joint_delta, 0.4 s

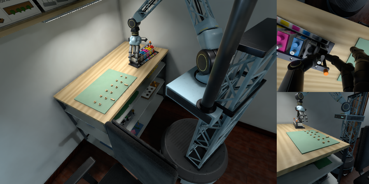R joints 26 45 38 100 -31 48 -99, 735 27 931, -3 6 -100, -56 82 6, 11, tips 0 -18 175, 30 94 176, 0 16 177, -30 95 176. Torso joints 516. Base. Camera -237 684 1606, 60 -38 -70, -61 -79 -9

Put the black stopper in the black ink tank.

R499502499500499498501489t500506498i500501500m500492497r500500500
